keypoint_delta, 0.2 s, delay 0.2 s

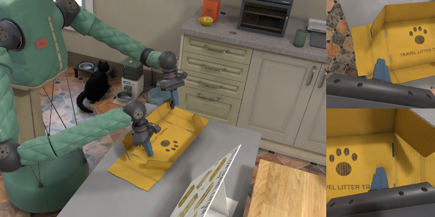R 7 993 1109, 33 94 -13, -36 0 -93, 0. L 118 920 1394, 26 90 -34, -80 0 -60, 0. Camera 1010, 3 57 82, 100 -6 0

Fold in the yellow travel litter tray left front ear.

R501512500498500502498501502 L424500554502500501507501509
